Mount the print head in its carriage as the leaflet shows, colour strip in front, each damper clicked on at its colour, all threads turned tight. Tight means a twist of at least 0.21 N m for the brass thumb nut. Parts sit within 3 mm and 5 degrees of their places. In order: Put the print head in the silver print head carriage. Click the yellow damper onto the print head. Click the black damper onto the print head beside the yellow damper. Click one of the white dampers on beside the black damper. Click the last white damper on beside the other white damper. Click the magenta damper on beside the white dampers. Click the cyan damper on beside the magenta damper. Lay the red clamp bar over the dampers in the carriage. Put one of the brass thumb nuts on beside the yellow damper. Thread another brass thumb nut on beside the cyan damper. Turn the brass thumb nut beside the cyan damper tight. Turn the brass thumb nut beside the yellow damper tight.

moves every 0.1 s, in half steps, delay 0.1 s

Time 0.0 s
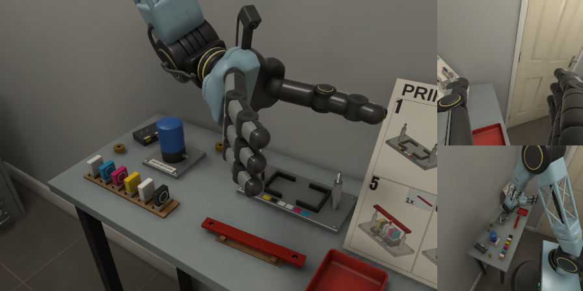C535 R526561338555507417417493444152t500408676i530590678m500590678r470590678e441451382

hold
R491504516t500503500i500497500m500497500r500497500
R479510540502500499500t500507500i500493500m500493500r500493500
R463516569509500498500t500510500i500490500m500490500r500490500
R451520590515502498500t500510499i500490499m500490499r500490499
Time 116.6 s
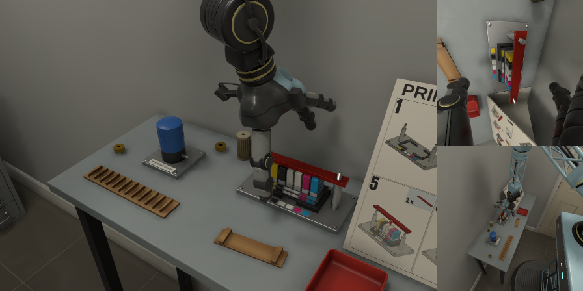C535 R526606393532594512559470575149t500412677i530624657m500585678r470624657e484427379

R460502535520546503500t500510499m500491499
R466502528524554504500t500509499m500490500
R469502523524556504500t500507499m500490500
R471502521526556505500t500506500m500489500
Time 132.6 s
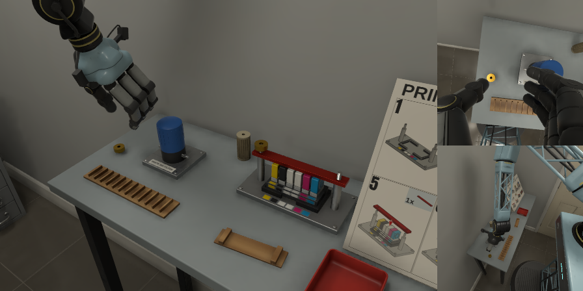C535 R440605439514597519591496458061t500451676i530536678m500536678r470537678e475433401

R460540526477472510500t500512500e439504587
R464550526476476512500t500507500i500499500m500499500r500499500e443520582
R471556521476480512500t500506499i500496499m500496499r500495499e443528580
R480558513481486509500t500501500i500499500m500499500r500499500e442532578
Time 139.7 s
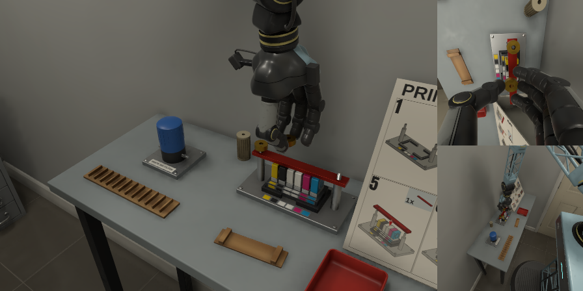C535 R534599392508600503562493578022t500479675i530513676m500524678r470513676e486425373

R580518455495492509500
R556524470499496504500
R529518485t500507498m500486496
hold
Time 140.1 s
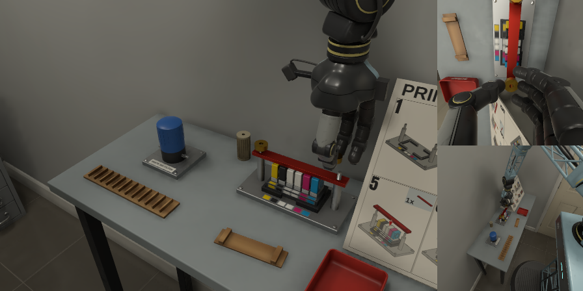C535 R549604384500600500558500581022t500479675i530513676m500524678r470513676e492435367

R500500500
hold
hold
hold
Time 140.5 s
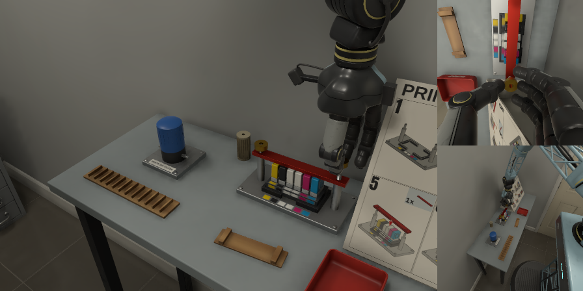C535 R550604384501600500558499581022t500478675i530513676m500523679r470513676e492435367

hold
hold
hold
R501502498505500503500
R500504494511500505500
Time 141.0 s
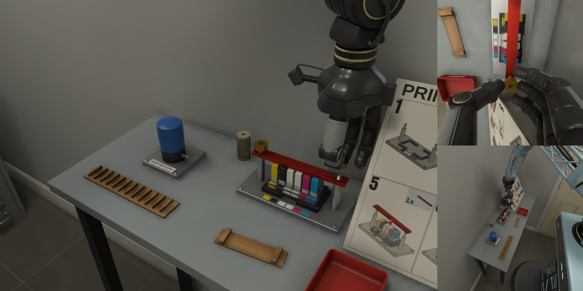C535 R550604384500600502558498581022t500478675i530513676m500523679r470513676e492435365

R503506490510500503500
R501506496
R499504504502500501500
R499504502
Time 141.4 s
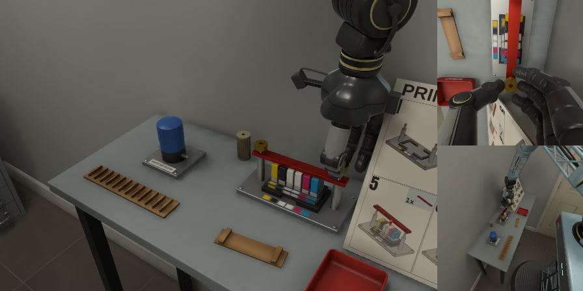C535 R550605383499600506558496581022t500478675i530513676m500523679r470513676e494437359

R501504498
R501506498
R499508502
R500510500
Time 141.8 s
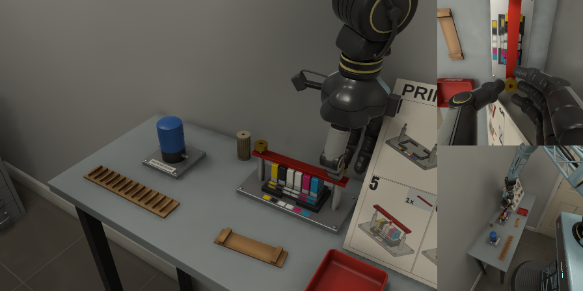C535 R550606383499600506558496581021t500478675i530513676m500523678r470513676e495438359

R500514500
R500512500
R498506499t500509498m500485495r500499500
R498504499
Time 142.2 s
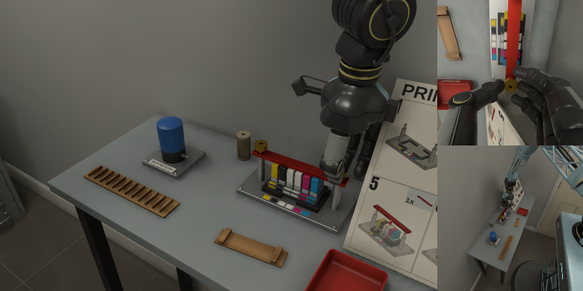C535 R550609383499600506558496581022t500478675i530513676m500523678r470513676e495440359

hold
hold
R497502503496500499500t500506498i500499500m500490497
R497500505494500500500t500501499i500499500m500498499
R496498507492500500500t500499500i500501500m500501500r500501500
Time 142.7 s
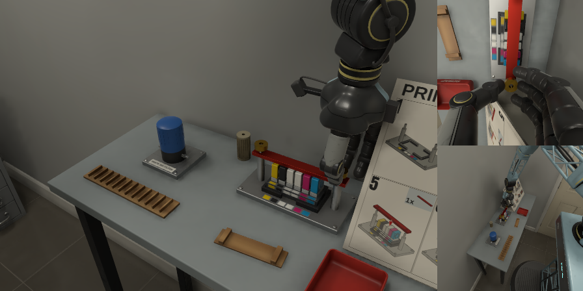C535 R550609383499600505558496581022t500478676i530513676m500523679r470512676e495440362

R495498509492500500500
R495498517t500499500i500502500m500501500r500502500
R492498529498500499500i500502500m500501500r500502500
R472500548t500498499i500505500m500504500r500504500
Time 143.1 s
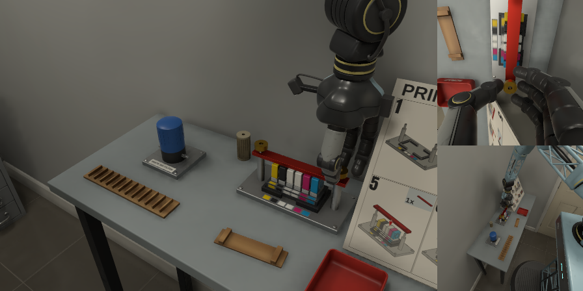C535 R549609386499600501558500581027t500474677i530515676m500524679r470514676e493439368

R449500557m500503500r500504500
R441498517i500505501m500501500r500505501
R457498466i500505502m500499500r500507502
R511498435i500505502r500506502
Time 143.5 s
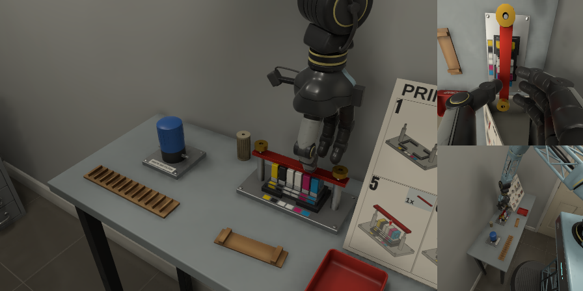C535 R539609391500600500558500581031t500473676i530519676m500527679r470518676e490435373

R560500440i500504501r500505501
R575502477
R548502528r500491497
R492498560m500497499r500497499
